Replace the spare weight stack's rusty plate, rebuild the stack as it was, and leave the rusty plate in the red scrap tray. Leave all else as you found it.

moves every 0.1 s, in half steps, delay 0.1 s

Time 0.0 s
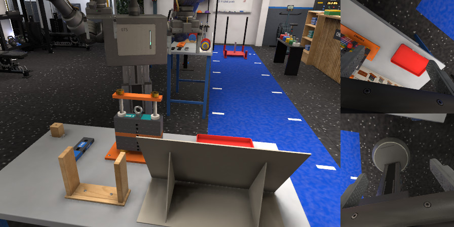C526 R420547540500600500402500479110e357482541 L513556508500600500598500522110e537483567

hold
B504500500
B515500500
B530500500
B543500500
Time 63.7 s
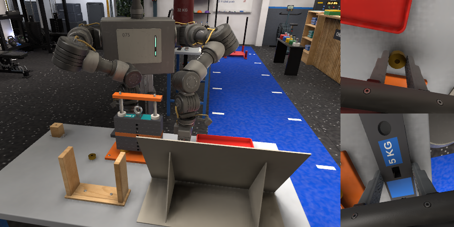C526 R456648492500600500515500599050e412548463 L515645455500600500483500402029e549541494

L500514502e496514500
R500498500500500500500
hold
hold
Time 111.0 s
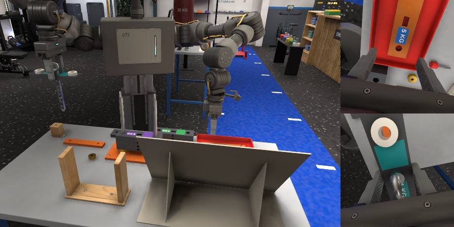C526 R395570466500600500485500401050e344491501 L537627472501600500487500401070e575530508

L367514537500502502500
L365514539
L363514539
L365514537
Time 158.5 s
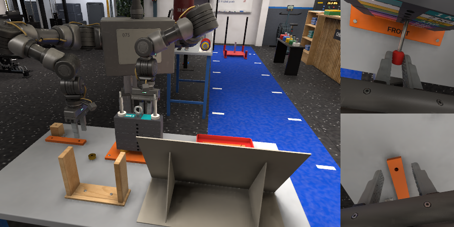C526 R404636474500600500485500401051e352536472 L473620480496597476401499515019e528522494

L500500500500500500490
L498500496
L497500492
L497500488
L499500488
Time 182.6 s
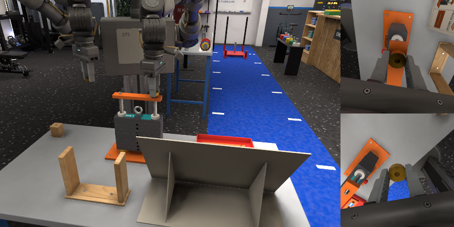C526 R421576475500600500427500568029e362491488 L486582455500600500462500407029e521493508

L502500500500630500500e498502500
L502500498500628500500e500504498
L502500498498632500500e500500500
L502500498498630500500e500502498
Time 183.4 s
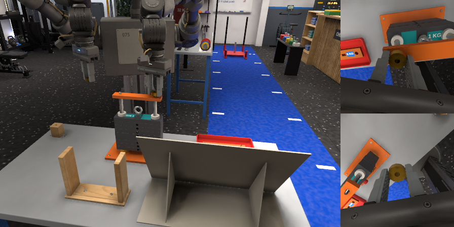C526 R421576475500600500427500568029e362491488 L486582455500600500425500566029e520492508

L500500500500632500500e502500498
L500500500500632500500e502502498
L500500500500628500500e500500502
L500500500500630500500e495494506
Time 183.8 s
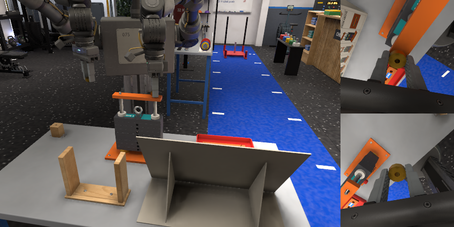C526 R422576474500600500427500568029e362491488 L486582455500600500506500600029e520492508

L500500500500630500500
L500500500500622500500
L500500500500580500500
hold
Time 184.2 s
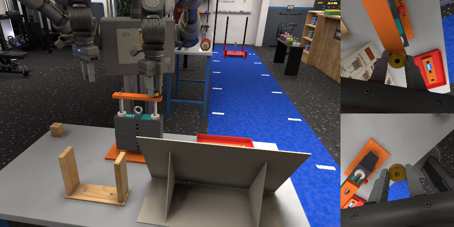C526 R422576475500600500427500568029e362491488 L486582455500600500579500561029e518490510

L500500500500506500500
hold
hold
L500500500500450500510
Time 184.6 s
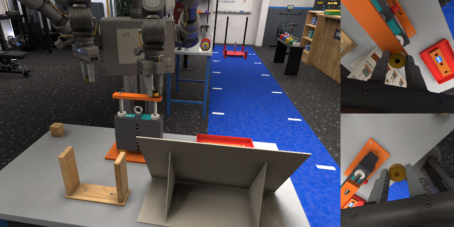C526 R422576475500600500427500568029e362491488 L486582455500600500583500556029e517489510

L500500500500400500508
L502500500500372500500
L502500500500372500500
L500500500500372500500
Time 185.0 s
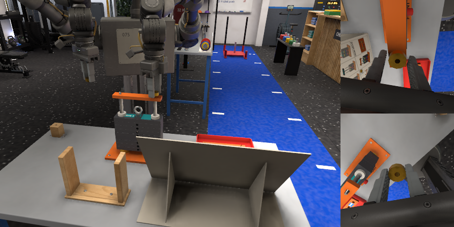C526 R422576474500600500427500568029e362491488 L486582454500600500521500598037e521493507

L500500502500370500500
L500500502498370500500
L500500500498370500500
L500500500500372500500
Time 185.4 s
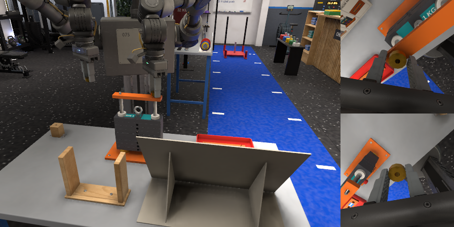C526 R421576474500600500427500568029e362491488 L486582455500600500445500584037e524497505

L502500500500370500500e505514493
L500500500500370500500e500502500
L500500502500372500500e500500500
L498498502500370500500e500502498
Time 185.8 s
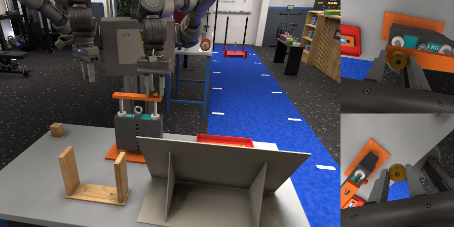C526 R422576474500600500427500568029e362491488 L486582455500600500400500498037e525501503

L500500502500372500500e500500500
L500500500500370500500e500500500
L500500500500370500500e500498502
L500500500500368500500e500498502
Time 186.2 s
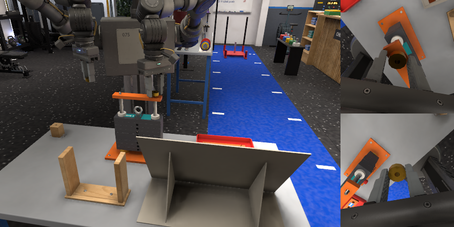C526 R422576474500600500427500568029e362491488 L486582455500600500439500420037e525501503

L500500502500370500500e500498502
L500500502500370500500e502500500
L500498500500370500500e502502500
L502500500500370500500e502502500
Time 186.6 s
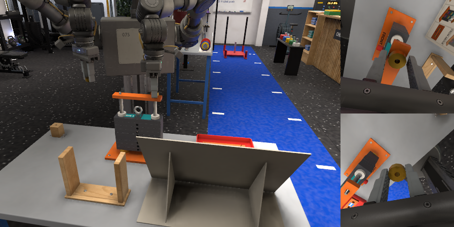C526 R422576475500600500427500568029e362491488 L486582455500600500524500403037e525501503

L500500500500370500500e500502500
L500500500500370500500e502500500
L500500500500386500484e500498502
L500500500500468500500
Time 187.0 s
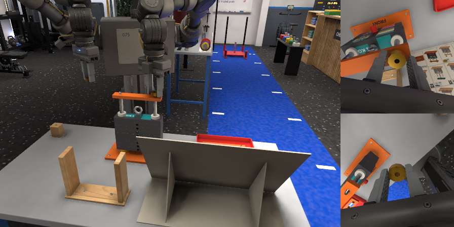C526 R422576474500600500427500568029e362491488 L486582455500600500590500456037e525501503

L500500502500562500500e492478513
L500498502500616500500
L502498500500630500500
L502498500500632500500e484474518
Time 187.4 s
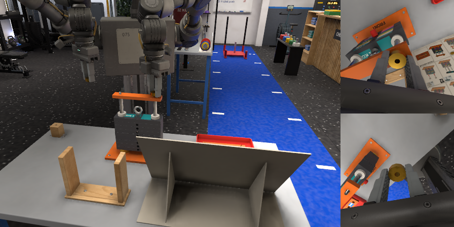C526 R421576474500600500427500568029e362491488 L486582455500600500549500413029e523497505

L502498500500632500500
L502498500500632500500
L502498500500630500500e493490507
L502498500500630500500
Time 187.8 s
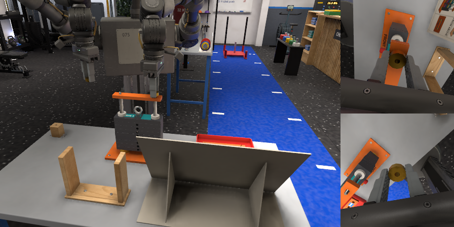C526 R421576475500600500427500568029e362491488 L486582455500600500461500408029e521493508

L502498500500628500500e498498502
L502498498500630500500e500500500
L502498498500630500500e502504496
L502498498498630500500e502502498
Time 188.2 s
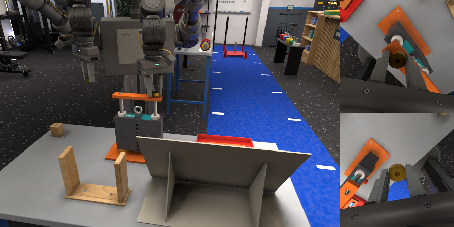C526 R421576475500600500427500568029e362491488 L486582455500600501404500473029e520493508

L502498498498628500500e502502498
L502498498500628500500
L502498498500630500500e496496504
L500498498498630500500e500500500
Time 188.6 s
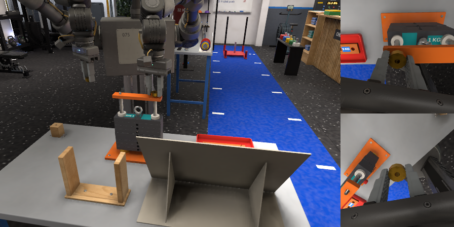C526 R421576475500600500427500568029e362491488 L486582455500600501418500557029e520492508

L500498498500632500500e504502498
L500498498500628500500e502500500
L500498500500630500500e502500500
L500498500500630500500e500498502
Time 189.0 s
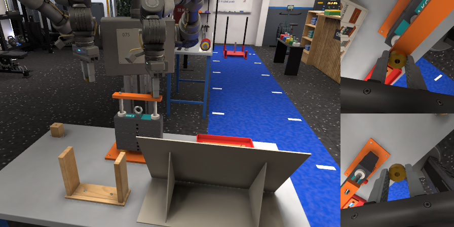C526 R422576474500600500427500568029e362491488 L486582455500600500495500600029e520493508

L500498500500630500500e498496504
L500498500500630500500
L500498500500624500500
L500498500500580500500
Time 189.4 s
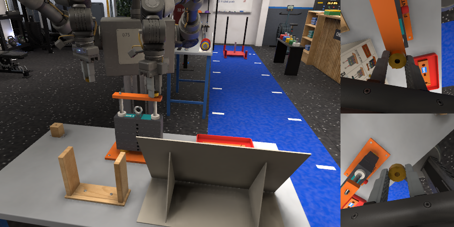C526 R422576474500600500427500568029e362491488 L486582455500600500574500568029e519491509

L500498500500534500500
hold
hold
L500498500500500500500
L500498500500474500510
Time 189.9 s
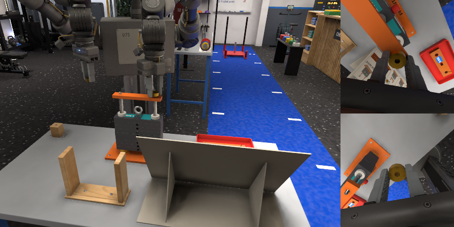C526 R422576474500600500427500568029e362491488 L486582455500600500583500556029e518490510

L500498500500426500508
L500498500500388500500
L502502502500372500500
L502502500500370500500
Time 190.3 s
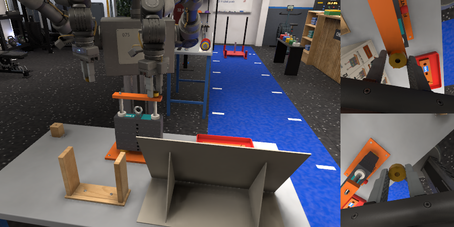C526 R421576475500600500427500568029e362491488 L486582455500600500542500591037e521493508

L500500502500370500500
L500500500500372500500
L500500500500370500500
L500500502500368500500
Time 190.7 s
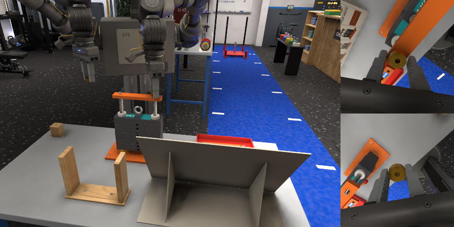C526 R422576475500600500427500568029e362491488 L486582455500600500455500589037e524499504

L500500500500372500500e507514491
L500500500500372500500e502504498
L500500502500370500500e500500500
L500500502500370500500e500500500
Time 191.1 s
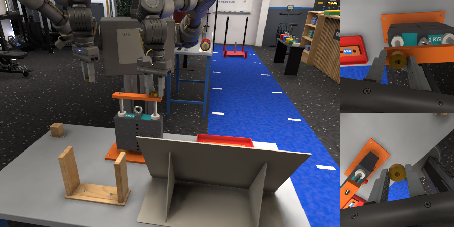C526 R422576474500600500427500568029e362491488 L486582455500600500402500521037e526501503

L500500500500370500500e500500500
L500500500500370500500e500502498
L500500500500370500500e500502498
L502500500500370500500e500500500
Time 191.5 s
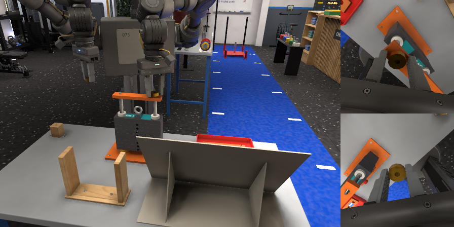C526 R422576474500600500427500568029e362491488 L486582455500600500423500437037e526501502

L500500502500368500500e498496502
L500498502500372500500e500498502
L500498502500372500500e500500500
L500500500500370500500e500502500
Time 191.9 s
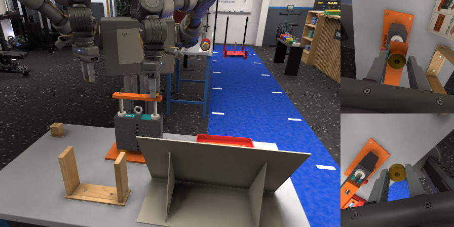C526 R422576475500600500427500568029e362491488 L486582455500600500502500400037e526501503

L500500500500370500500e500500500
L500500500500370500500e500502500
L500500500500370500500e502502500
L500500500500424500483
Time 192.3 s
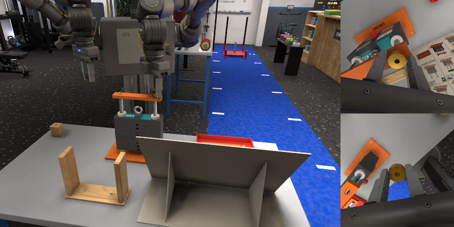C526 R422576474500600500427500568029e362491488 L486582455500600500573500431037e525501503

L500500500500520500500e495484509
L500500500500596500500
L502500502500624500500
L502500500500632500500
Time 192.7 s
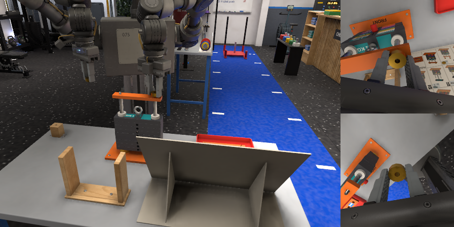C526 R421576475500600500427500568029e362491488 L486582455500600500568500427029e524498504

L502500500500632500500e484470520
L502500500500632500500
L504500500500632500500e486480515
L504500500500632500500e495494506
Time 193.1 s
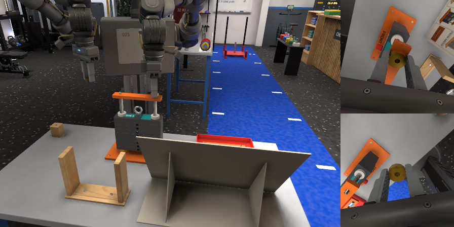C526 R421576475500600500427500568029e362491488 L485582455500600500484500401029e521493508

L502500498500630500500e500500500
L502500498500628500500e498498502
L502500498498630500500e496498502
L502500498498630500500e498500500
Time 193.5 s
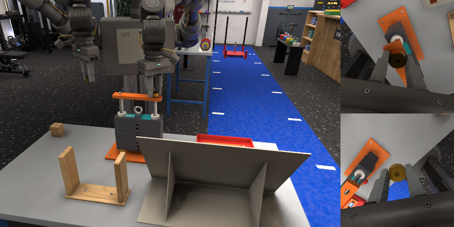C526 R422576475500600500427500568029e362491488 L486583455500600501413500451029e520493508

L502500498498632500500e502500498
L502500498498632500500e502502498
L502500498498632500500e502502498
L500498498500628500500e498498502
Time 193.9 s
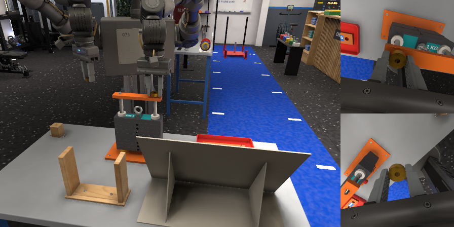C526 R421576475500600500427500568029e362491488 L486583455500600500408500538029e521493508

L500498498500630500500e498496502
L500500498500630500500e498498502
L500500498500630500500e502500500
L500500500500630500500e502502500
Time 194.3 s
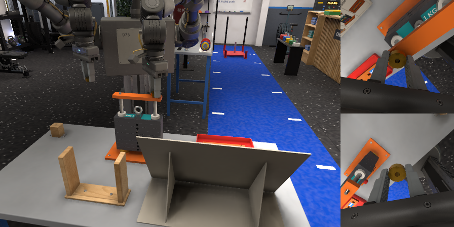C526 R422576475500600500427500568029e362491488 L486583455500600500472500596029e520492508

L500500500500632500500e500500502
L500500500500632500500e498496504
L500500500500630500500
L500500500500604500500
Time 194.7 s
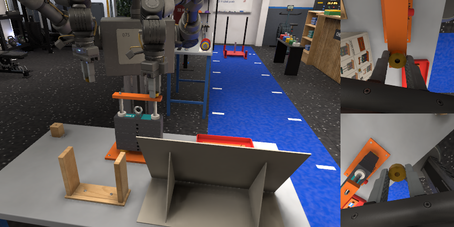C526 R422576474500600500427500568029e362491488 L486583455500600500558500581029e519492509

L500498502500554500500
hold
hold
hold
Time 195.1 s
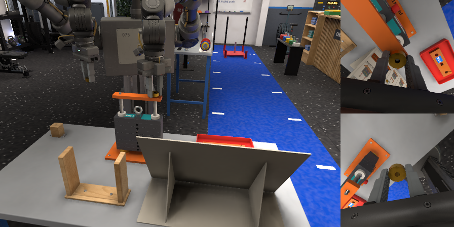C526 R422576474500600500427500568029e362491488 L486583455500600500583500556029e518490510

hold
hold
L500498502500450500510
L500498502500402500508
L502500500500376500500
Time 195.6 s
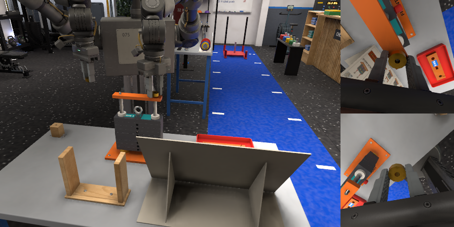C526 R421576474500600500427500568029e362491488 L486582455500600500561500579039e520492509

L502500500500374500500
L500500500500372500500
L500500500500372500500
L500502500500372500500
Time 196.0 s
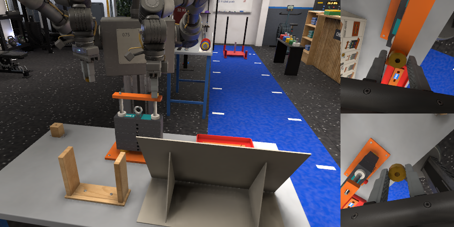C526 R422576474500600500427500568029e362491488 L486582455500600500489500599037e523495506

L500500500500374500500
L500500500500372500500e509520489
L500500500500372500500e505512494
L500500502500374500500e500502498
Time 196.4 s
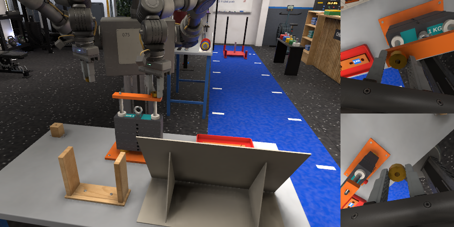C526 R422576474500600500427500568029e362491488 L486583454500600500410500544037e526501503

L500500502500374500500e500498500
L500498502500370500500e500500500
L500500500500372500500e500502500
L500500500500374500500e498498500
